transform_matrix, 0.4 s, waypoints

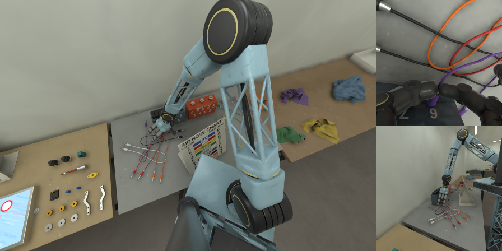R 287 554 37, -8 30 -95, -85 47 22, 0, tips 0 -15 160, 30 95 176, 0 9 160, -30 95 176. Camera -3 228 867, 42 19 -89, 40 -92 0
matrix: -0.516 -0.852 -0.081 0.287 -0.829 0.474 0.296 0.554 -0.214 0.220 -0.952 0.037; gripper: 0.000; thumb: 0.000 -0.015 0.160; index: 0.030 0.095 0.176; middle: 0.000 0.009 0.160; ring: -0.030 0.095 0.176

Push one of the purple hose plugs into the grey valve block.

matrix: -0.517 -0.852 -0.078 0.286 -0.827 0.474 0.301 0.552 -0.220 0.221 -0.950 0.039; thumb: 0.000 -0.008 0.155; middle: 0.000 -0.002 0.154
